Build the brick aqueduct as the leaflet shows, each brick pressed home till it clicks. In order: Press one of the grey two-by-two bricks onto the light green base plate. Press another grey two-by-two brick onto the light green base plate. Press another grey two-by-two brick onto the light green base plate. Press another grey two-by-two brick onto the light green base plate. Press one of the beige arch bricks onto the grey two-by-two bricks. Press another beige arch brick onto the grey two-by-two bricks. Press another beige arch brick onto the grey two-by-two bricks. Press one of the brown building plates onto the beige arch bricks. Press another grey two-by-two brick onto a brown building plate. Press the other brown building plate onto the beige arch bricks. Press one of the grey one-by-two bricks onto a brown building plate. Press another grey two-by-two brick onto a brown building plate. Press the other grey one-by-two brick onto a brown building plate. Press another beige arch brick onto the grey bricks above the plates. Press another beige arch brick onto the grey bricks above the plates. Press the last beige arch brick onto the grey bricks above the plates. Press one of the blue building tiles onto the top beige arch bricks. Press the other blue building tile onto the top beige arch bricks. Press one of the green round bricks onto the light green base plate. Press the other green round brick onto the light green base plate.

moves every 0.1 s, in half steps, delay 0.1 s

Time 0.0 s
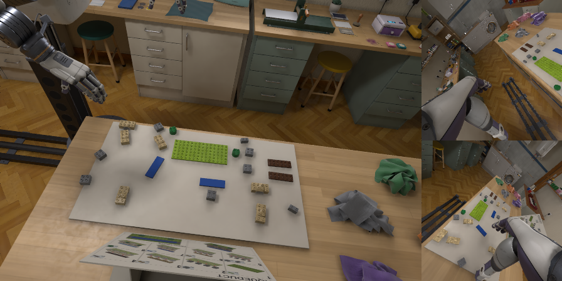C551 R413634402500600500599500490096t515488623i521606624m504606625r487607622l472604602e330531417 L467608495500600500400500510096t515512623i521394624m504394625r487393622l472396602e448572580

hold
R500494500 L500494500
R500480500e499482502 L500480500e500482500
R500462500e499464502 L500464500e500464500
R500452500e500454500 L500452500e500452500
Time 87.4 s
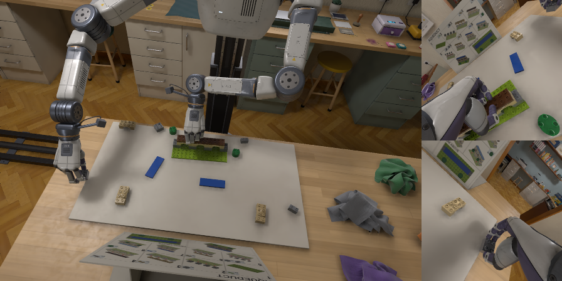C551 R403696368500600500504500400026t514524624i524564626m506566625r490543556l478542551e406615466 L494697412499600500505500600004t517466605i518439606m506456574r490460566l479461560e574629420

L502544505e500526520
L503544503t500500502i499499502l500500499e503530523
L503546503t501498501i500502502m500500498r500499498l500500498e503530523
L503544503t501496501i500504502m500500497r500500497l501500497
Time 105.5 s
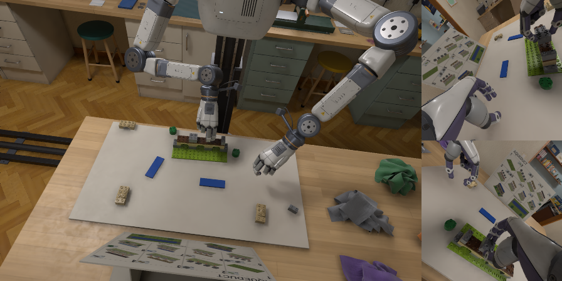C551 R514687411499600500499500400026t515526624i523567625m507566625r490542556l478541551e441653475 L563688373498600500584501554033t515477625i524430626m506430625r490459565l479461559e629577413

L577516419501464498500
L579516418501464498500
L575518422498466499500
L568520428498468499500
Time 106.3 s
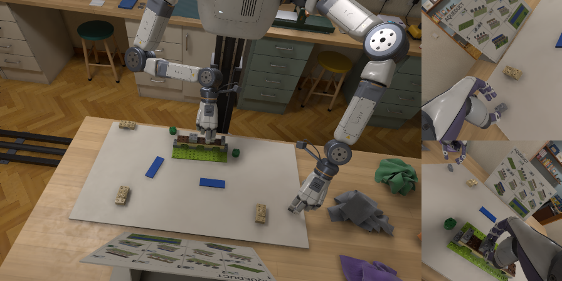C551 R513688411499600499499499400026t515526624i523567625m507566625r490542556l478541551e441653476 L589695346500600501556500583033t515477625i524430626m506430625r490460566l479461559e626584412

hold
hold
hold
R500508500499498497500 L499516502
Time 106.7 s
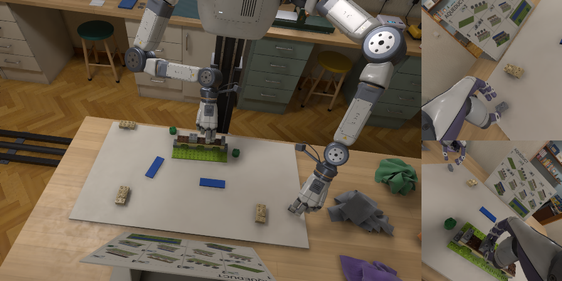C551 R513688411499600499499499400026t515526624i523567625m507566625r490542556l478541551e441653476 L590696346500600500554500584033t515477625i524430626m506430625r490460566l479461559e626586412

R501516498 L499532502
R501516503 L499538502
R502510505 L500530500
R498504504 L500522500
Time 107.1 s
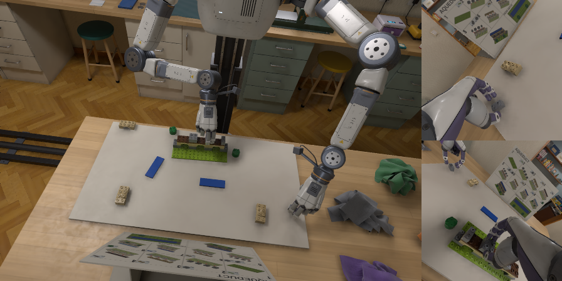C551 R513690411500600499499499400026t515526624i523567625m507566625r490542556l478541551e440653477 L590702346501600500554500584033t515477625i524430626m506430625r490460566l479461559e626590412

L500514500
R498502499
R499502497
R503502499
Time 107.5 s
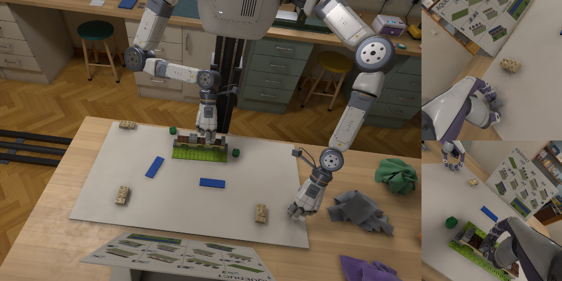C551 R513691411501600499499499400026t515526624i523567625m507566625r490542556l478541551e440653477 L590704346500600500555500584033t515477625i524430626m506430625r490460566l479461559e625593413

hold
R502506501
R500510500
R499518502
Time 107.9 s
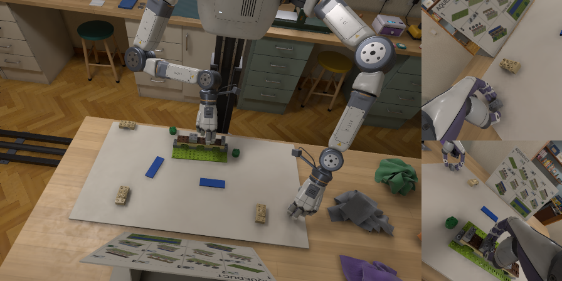C551 R513691411501600499499499400026t515526624i523567625m507566625r490542556l478541551e441653477 L590704346500600500554500584033t515477625i524430626m506430625r490460566l479461559e625593413

R499524502
R499522502 L500502500502500501500
R499518502
R500510500
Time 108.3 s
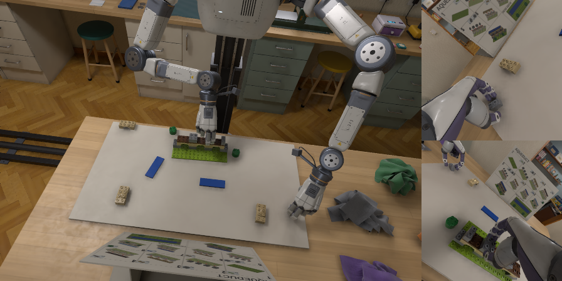C551 R513692411501600498499498400026t515526624i523567625m507566625r490542556l478541551e440653478 L590704346500600500555500584033t515477625i524430626m506430625r490460566l479461559e625593413

R500502500
hold
R499502502
hold
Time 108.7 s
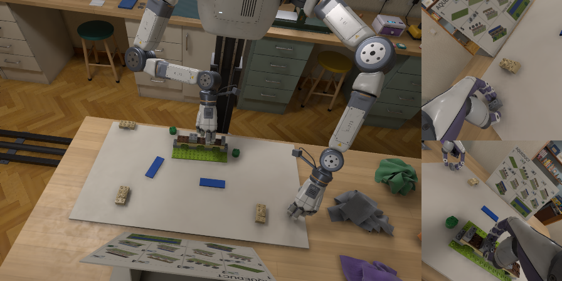C551 R513691411501600499499499400026t515526624i523567625m507566625r490542556l478541551e441653478 L590704346500600500554500584033t515477625i524430626m506430625r490460566l479461559e625593413

hold
R500502500t502523493i499490497m499488496l500501500 Lt500493500i500508500m500506500
R500500500t501508498i500497499m500496499l500501500 Lt500487500i500513500m500512500
Rt500499500i500501500m500501500l500499500 Lt500496499i500503499m500502499
R500496500t500497500i500503500m500503500l500499500 Lt501487496i499507497m500506497r500500498l500499499
R500478500t500495500i500505500m500505500 Lt500497499i499504499m500502499r500501500l500499500
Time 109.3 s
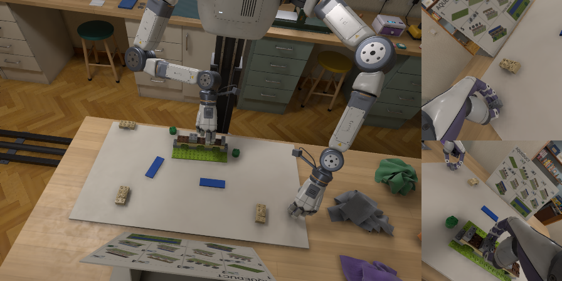C551 R513691411500600499499499400029t515524625i524569625m507568626r490542556l478541551e441653478 L590704346500600500554500584016t515468624i524438625m506437625r490460566l479461559e625593413

R495460502t500485499i500516500m500515499r500499502l500500503e491490487 L500496500t501489498i499509499m500507499r500500499l500500499
R469452510t500487500i500512500r500498506l501499503 L500480500t502480493i498513497m499511497r500500497l500500497
R436458519500502500500t500492500i500507500m500508500r500500505l501499506 L494460504500502500500t503472488i498515494m499513494l501500497
R409478526r500499503l501500504 L469448519500508500500t503475490i498513495m499510495r500500497
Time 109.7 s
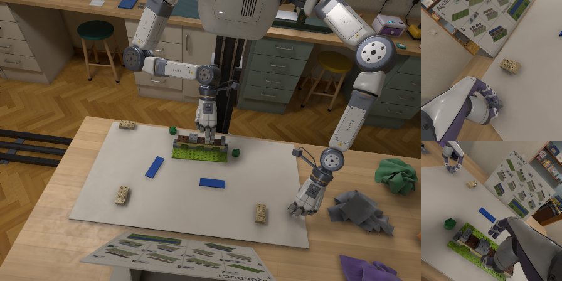C551 R511685412500600499499499400054t515512624i524582625m507581625r490541559l478540553e438651477 L590703346500600500554500584011t515466624i524441626m506440625r490460564l478461558e625592413

R395500529500502500500t500501500r500500502l500500503 L441446537500516500500t502478492i498512496m500510496r500500497l501499498
R391514532502502501500m499500500r500500502l500500502 L419460551500522500500t502481493i497511496m500509497l500499498
R388516533502504501500r500500502e405426560 L408474557500526500500t502482493i498510496m500507497r500500497l500500498
R391516532r500500502 L402486561500528500500t502485495i498509497m500507497r500499497l500500498
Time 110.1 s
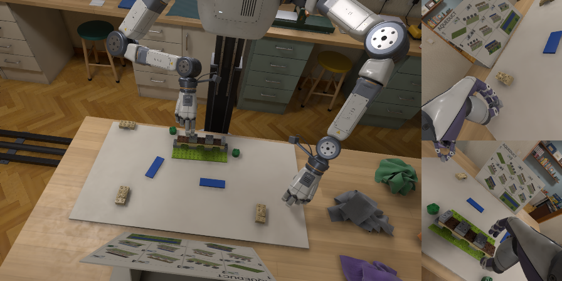C551 R491683417500600499498499400056t515511624i524582625m507582626r490541563l478540558e421642487 L580693352500600500562500578010t515466624i524441626m506440625r490460560l479460554e626582412

R391516532500502500500r500500502l501500501 L399488562500530500500t501486495i499508497m500506497l500499498
R389516531500502500500r500500502 L401488563502528501500t501487496m500505498l500499498
R388514533500504500500r500499501l500499501 L401488563502528501500i499507498r500499499
R388514533 L401488563500528500500t501488496l500499499
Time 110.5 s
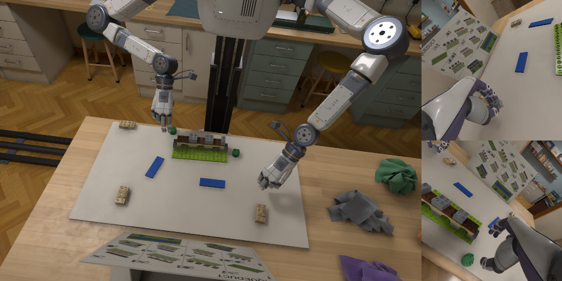C551 R469686424500600499496499400056t515511624i524582625m506582626r490541565l479540559e404624499 L560691365500600500576500565011t515466624i524441625m507440625r490459557l478459552e621579409

R391516532500504500500 L402488561500528500500r499499499
R389516531 L401488563502528501500
R394516531502502501500 L404488562501528503500
R396516530502502501500 L401486563501528503500
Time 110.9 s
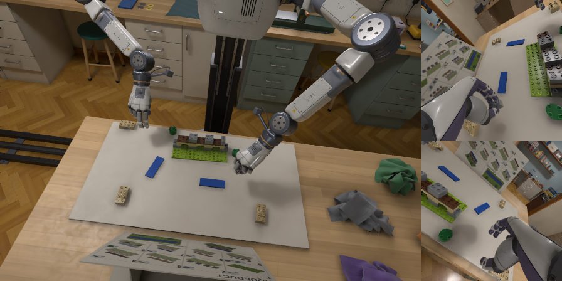C551 R447689430500600499494499400056t515511624i524582625m506582626r490540566l478539560e394602505 L540688377500600500587500549011t515467624i524441626m507440625r490458556l478458551e610576406

R404518527500504500500 L402486561500528500500
R432524519 L402486561500526500500
R459530512 L401488563500526500500
R485522504 L403488563500528500500t502487496r500499499
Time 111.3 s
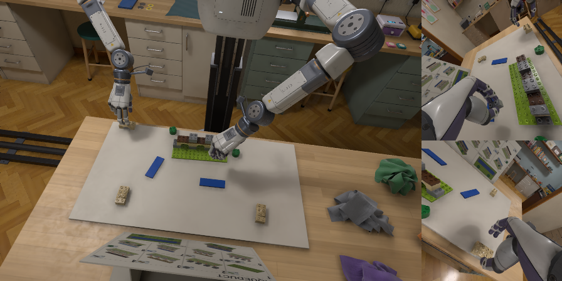C551 R428693435500600500492500400056t515511624i524582625m506582626r490540566l478539560e391587505 L520685390500600500595500531011t515467624i524441626m507440625r490458556l478458551e595574403

L404488562500528500500
L404488562502528501500
L402488561502528501500
L408498557500526500500
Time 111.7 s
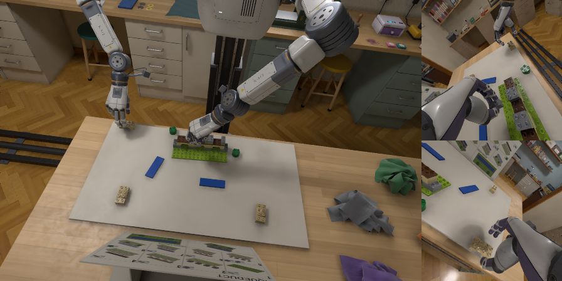C551 R426696436500600500492500400056t515511624i524582625m506582626r490540566l478539560e391589506 L498683404500600501600500509011t516467624i524441626m507440625r490457556l478458551e571571404

L417512552499522502500
L447528535499514502500
R502500501 L477536516500506500500
L497526501
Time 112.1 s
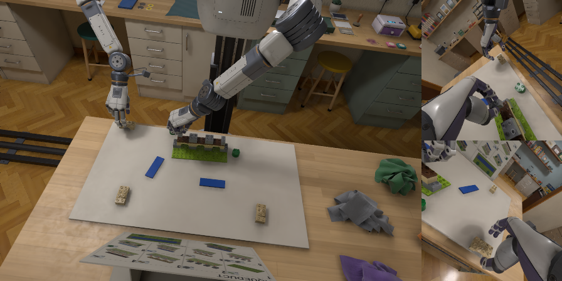C551 R426696436500600500492500400056t515511624i524582625m506582626r490540566l478539560e391589506 L484685413500600500600500496011t516467624i524441626m507440625r490457556l478458551e560573407

hold
hold
hold
L499500502
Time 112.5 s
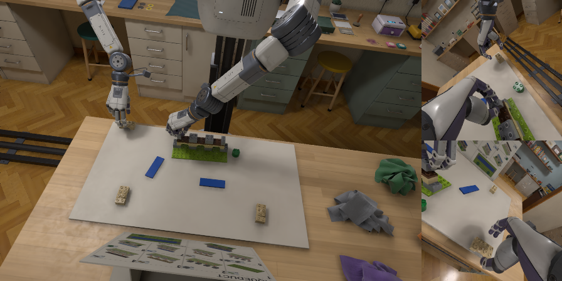C551 R426696436500600500492500400056t515511624i524582625m506582626r490540566l478539560e391589506 L483688413500600501600500496011t516467624i524441626m507440625r490457556l478458551e559576407

hold
R500502500t500505500i500495500m500495500 L500502500
R500516500 L500508496502492505500
R500530500t500505500i500495500m500495500 L500516496502486510500e553552485
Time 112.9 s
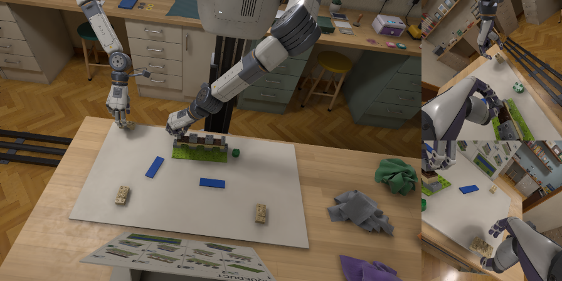C551 R426696436500600500492500400054t515512624i524581626m506581626r490540566l478539560e391589506 L483688413500600501600500496011t516467624i524441626m507440625r490457556l478458551e559576407

R501536498t500504500i500495500m500494500 L503516499501488507500
R501530498t500504500i500495500m500494500 L503510503
R500522500t499504500i500495500m500494500 L499504502
R497514501t499504500i500495500m500494500 L496502500
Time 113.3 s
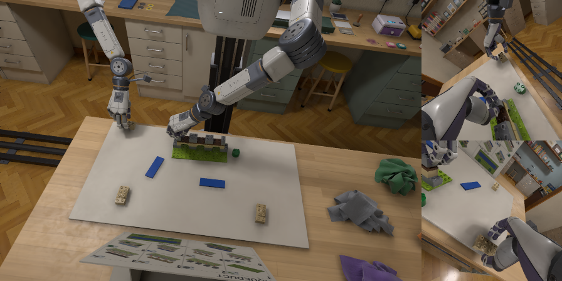C551 R426703436500600500492500400039t516519624i524573625m506573626r490540566l478539560e393596507 L483691413496600501600504502011t516466624i524441626m507440625r490457556l478458551e565584406

Rt500504500i500495500m500494500 L499502497
Rt500504500i500495500m500494500 L502500496
Rt500504500i500495500m500494500 L503500497e517510497
Rt500499500i500494500m500499499 L504502500e517514497
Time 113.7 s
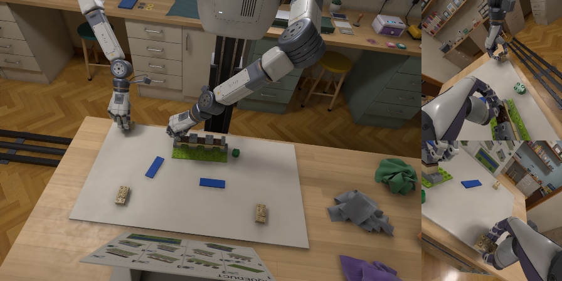C551 R426704436500600500492500400030t515522625i524568626m506566626r490540566l478539560e393597507 L483691412496600501600504502011t516467624i524441626m507440625r490457556l478458551e566585405

Rt500506499i500497499m500496498 L501504503e512510499
Rt502519495i499493497m500492496r500501498l501501498 L499508502t502488496i498508497e502510501
R500494500t503530491i498489496m500487495r500500497 L499512502e502516501
R500484500t503531490i498487496m500486495r500500497l501501497 L499516502e499518502
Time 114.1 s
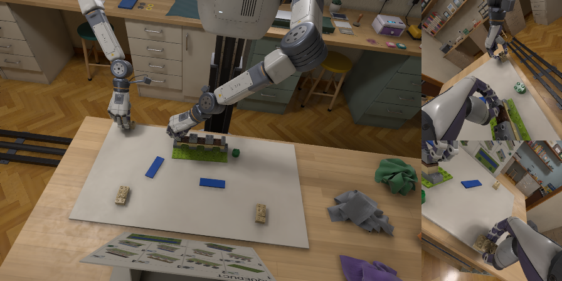C551 R426704436500600500492500400027t515523624i524566625m506565625r490540565l479539559e393597507 L483691412496600501600504502011t516467624i524441626m507440625r490457556l478458551e567587405

R500466500i498486496m499485494r500500497 L500514500t503486496m499506498e499514502
R500458500r500500497l500500498 Lt503484495i498508497e502508501
R499470497r500500497l500500498 L502504501t503482495i498509497m499506498
R499488497r500500497l500500498 L502498501500500500500t503483495
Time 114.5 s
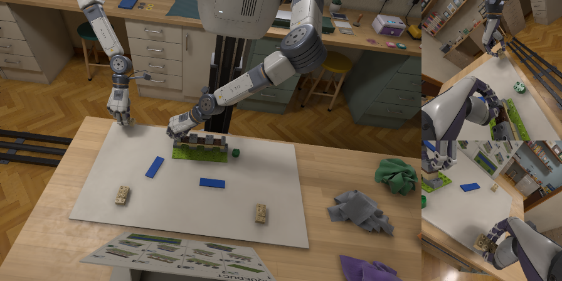C551 R426698436500600499492499400026t515524624i523566625m506565625r490540561l479540556e392591506 L483692412496600501600504502011t515467624i524442625m506440625r490457556l478458551e567588405

Lm500507497
Rr500501497l500501498 Lt503485495
Lt503486496i499509497m500506497
Lt503487496i499508497
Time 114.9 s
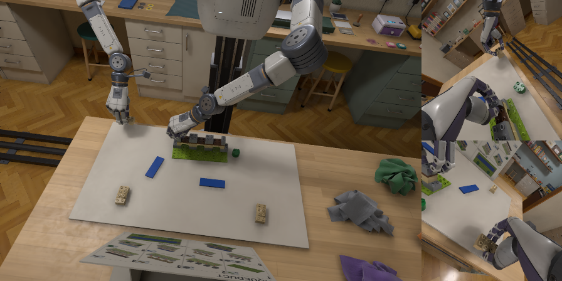C551 R426697436500600500492500400026t515524624i523566625m506565625r490540558l479540554e391589506 L483692412496600501600504502011t515466624i523441626m506440625r490457556l478458551e568588405

Rr499501499l500501498 Lt503488496
Lt501494498i499504499m500503499
L500498500t500499500i499500500m500500501
R507492499r500502499 L500496500t500502500i500498500m500498500
R515478496 Lt500504500i500496500m500496500
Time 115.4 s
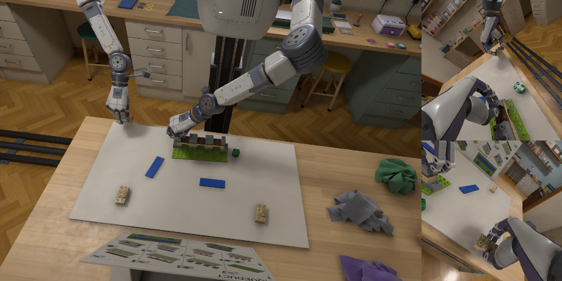C551 R426697436500600500492500400026t515524624i523566625m506565625r490542556l478542551e391589506 L483692413496600501600504502013t515468624i523440626m506439626r490457556l478458551e568587405

R539468487499498502500 L500488500t500505500i500493500m500494500r500501502l500501501
R570468477 L504472500i500494500m500496500r501503503l501503503e518488495
R597472470500496500500 L523458497r500502506l500501504e540476490
R608474466500496500500e519588491 L551452495i500499500r500501504l500501503e570476486
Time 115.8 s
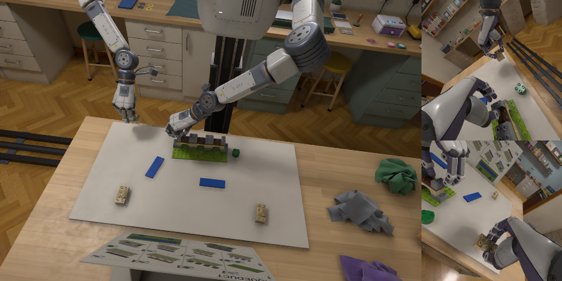C551 R439690432499600499493499400026t515524624i523566625m506565625r490543556l478542551e392595506 L485687413496600501600504502024t515473624i524433626m506434625r490460559l478460554e572585404

R612476466e526600481 L577454491l500499504e596478487
R613476464499496502500 L595462490501500498500r500500502l501501504e615488493
R612476466 L603468490r500500502l501501504e610480500
R611476465497496501500 L605470491499500497500r500500502
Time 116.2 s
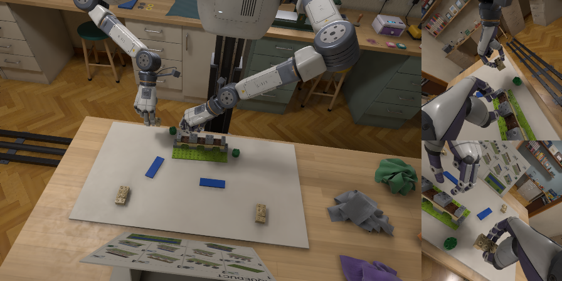C551 R459686426499600499495499400026t515524624i523566625m506565625r490543556l478542551e397610503 L500679411496600501600504503025t515473624i524433626m506434625r490460563l478461558e587582403

R608478466498496499500 L603470490499500497500r500500502
R609476464498496499500 L601468491500500496500r500500502
R609476464499496502500 L601470491r500500502
R611476465499496502500e593582426 L603470490
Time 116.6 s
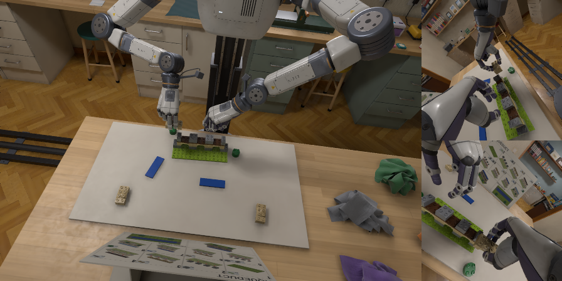C551 R483680418499600498498498400026t515524624i523566625m506565625r490543556l478542551e415637490 L523672409498600500600502503025t515473624i524433626m506434625r490460565l479461560e609570406

R595482471e580558435 L588476490501500498500
R564490481 L558484493
R539500487 L535492496e508470510
R527502490498498499500 L525494498e517490510
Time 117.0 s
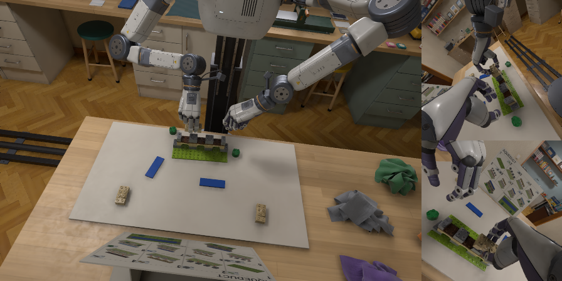C551 R498678414498600498499498400026t515524624i523566625m506565625r490543556l478542551e426645481 L536669407498600500600502503025t515473624i524433626m506434625r490460566l479461560e614560409

R527502490 L526494496499500497500e532500512
R531502490 L529494498e544512515
R530506492 L529498498501500498500e553526518
R520522494t501529490 L527508499e550540516
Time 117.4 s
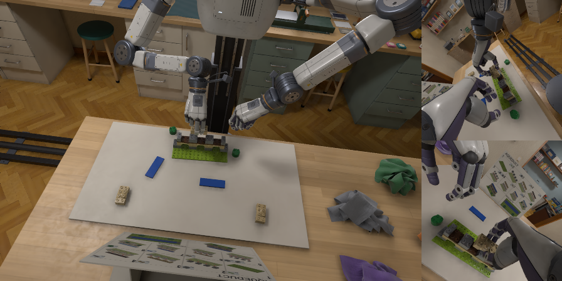C551 R503678411498600497500497400026t515524624i523566625m506565625r490543556l478542551e431648477 L542667407499600500600501503025t515473624i524433626m506434625r490460566l479461560e620559412

R511532496 L521514498e546538514
R503526499 L512512499e523528508
L503506499e512510503
Le500502500
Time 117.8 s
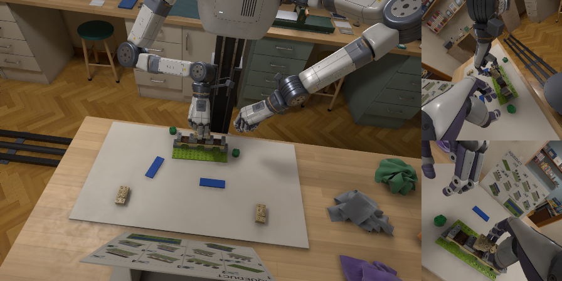C551 R505683411498600497500497400026t514524624i523565625m506565625r490543556l478542551e434650478 L545669406500600500600500503025t515473624i524433626m506434625r490460566l479461560e629566414

L500500500
hold
hold
R500500500
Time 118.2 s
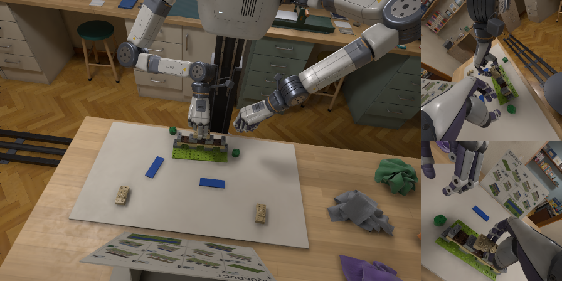C551 R505683411498600497500497400026t514524624i523565625m506565625r490543556l478542551e434650478 L545669406500600500600500503025t515473624i524433626m506434625r490460566l479461560e629566414

Rt503530490l501498502
hold
hold
Rl502498502
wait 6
R501508498502504501500
R501516498503506499500
R502516501503506499500
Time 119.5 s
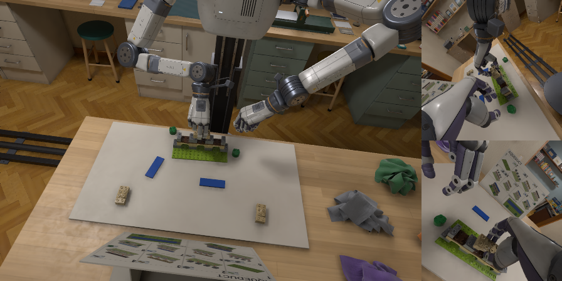C551 R505684411498600498499498400026t514524624i523565625m506565625r490543556l480538554e434650478 L545669406500600500600500503025t515473624i524433626m506434625r490460566l479461560e629566414

R500510504
R498504504
R497504503
R496504498
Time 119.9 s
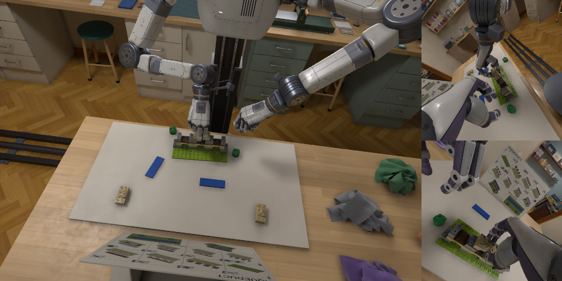C551 R506685411499600499497499400026t514524624i523565625m506565625r490543556l480538554e435651478 L545669406500600500600500503025t515473624i524433626m506434625r490460566l479461560e629566414

R500502496
R503502497
R503502499
R502506501
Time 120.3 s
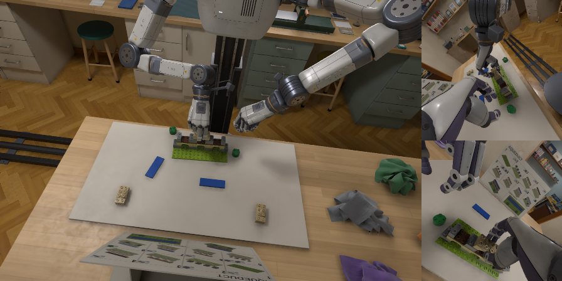C551 R506686411498600499497499400026t514524624i523565625m506565625r490543556l480538554e435651478 L545669407500600500600500503025t515473624i524433626m506434625r490460566l479461560e629566414

R500510500
R500516500
R499524502
R497522501
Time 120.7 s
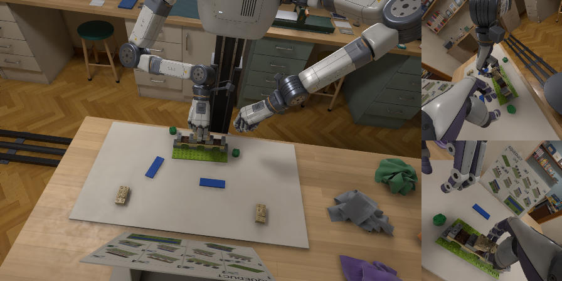C551 R506687411498600498497498400026t514524624i523565625m506565625r490543556l480538554e435651479 L546669407500600500600500503025t515473624i524433626m506434625r490460566l479461560e629566414

hold
R500508500
R500500500
R500500500
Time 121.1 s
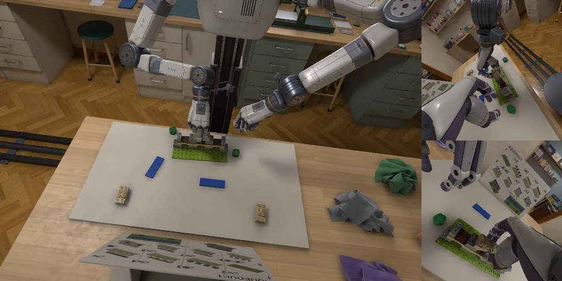C551 R506687411499600498497498400026t514524624i523565625m506565625r490543556l480538554e435651479 L546669407500600500600500503025t515473624i524433626m506434625r490460566l479461560e629566414

hold
hold
R500500500t502523493i499490497m500489496l500500501
R500498500t501508498i500496499m500496498l500500501
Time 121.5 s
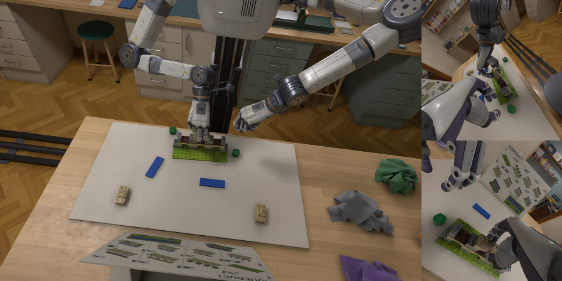C551 R506687411498600499497498400026t514524624i523565625m506565625r490543556l480538554e435651479 L545669406500600500600500503025t515473624i524433626m506434625r490460566l479461560e629566414

Rt500499500i500501500m500501500l501500500
R500494500t500497500i500503500m500503500l501500500
R499480502t500496500i500505500m500505500
R500462500t501494500i500509500m500509500r500498503l500500503
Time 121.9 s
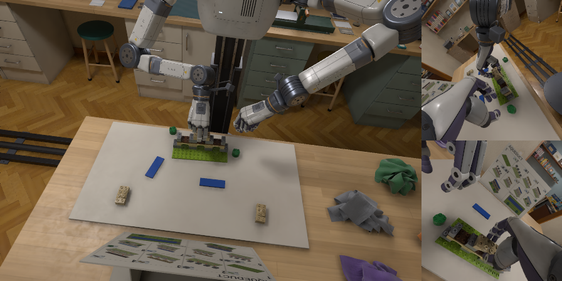C551 R505686411498600499497499400031t514521624i523568625m506567625r490543556l480538554e435651479 L545669406500600500600500503025t515473624i524433626m506434625r490460566l479461560e629566414

R500440500t501497500i500506500m500507500r500499503e498490475
R501420498t501500500m500503500r500498506
R501406498r500499503l500500501
R500400500l500500501
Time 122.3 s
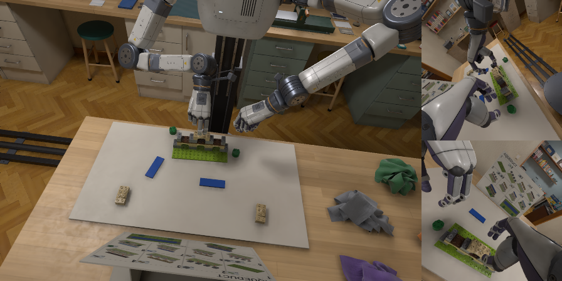C551 R505673411499600498497498400041t515518624i524574625m506575625r490541561l479538557e435649475 L545669406500600500600500503025t515473624i524433626m506434625r490460566l479461560e629566414

R500402500r500500502l500500501
R500412500
R502432501r500500502l500501501e517488453
R500452500r500500502
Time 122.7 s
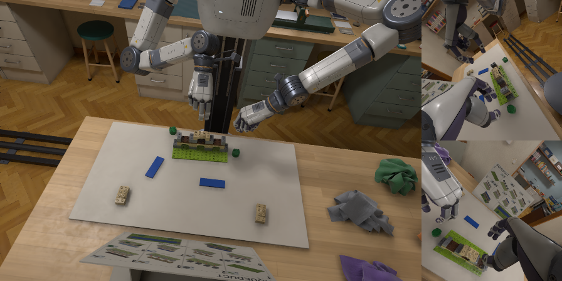C551 R505654411499600498497498400040t515519624i524574625m506574625r490541563l479538558e439648465 L545669406500600500600500503025t515473624i524433626m506434625r490460566l479461560e629566414

R500476500r500500502l500501501
hold
R500500500r500499501
Rr500499501
hold
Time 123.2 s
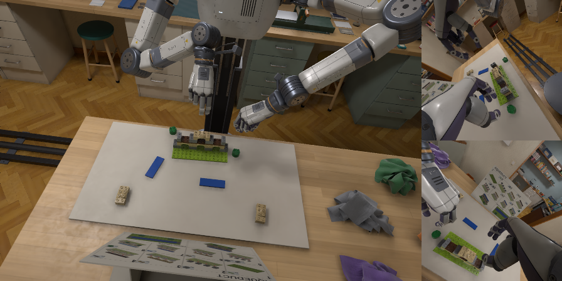C551 R505649411498600499497499400040t515519624i524574625m506574625r490540566l478539559e441646461 L545669406500600500600500503025t515473624i524433626m506434625r490460566l479461560e629566414

R500504500 L500504500
R500516500e499514502 L500516500e500516500
R500532500e499532502 L500532500e500532500
R500548500e498544504 L500546500e498546499
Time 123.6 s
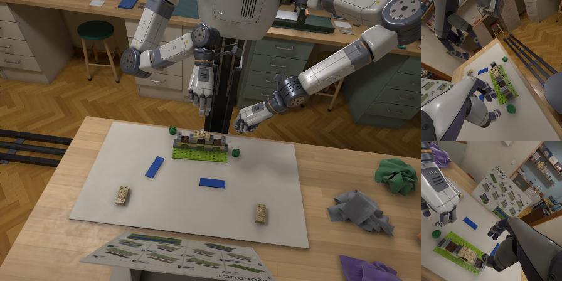C551 R506651411498600499497499400040t515519624i524574625m506574625r490540566l478539559e441647461 L545672406500600500600500503025t515473624i524433626m506434625r490460566l479461560e629567414

R501554498e497546507 L500554500e496550498
R501550498e498544505 L500550500e496546498
R500542500e499542502 L500542500e498542499
R499540502e498542499 L500540500e500540500
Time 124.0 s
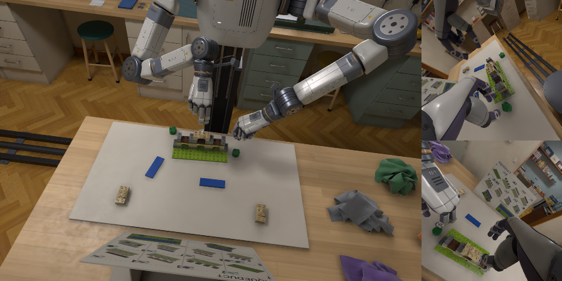C551 R506662411498600499497499400040t515519624i524574625m506574625r490540566l478539559e441656462 L545682406500600500600500503025t515473624i524433626m506434625r490460566l479461560e628576414

R500542500e498544499 L500542500e500542500
R500542500e501544498 L500542500e500542500
R500540500e501544498 L500540500e502542501
R500532500e503542493 L500532500e505538504
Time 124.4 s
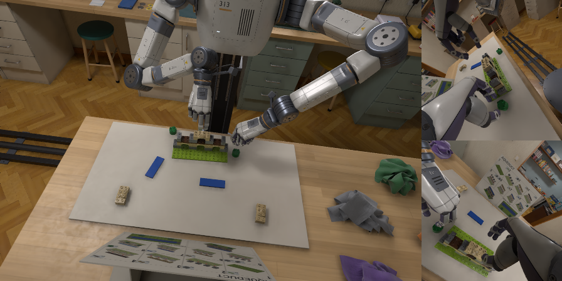C551 R506670411498600499497499400040t515519624i524574625m506574625r490540566l478539559e441665462 L545690406500600500600500503025t515473624i524433626m506434625r490460566l479461560e628585414

R500516500e503526493 L500516500e505522504
R500504500e502510495
R500500500
hold
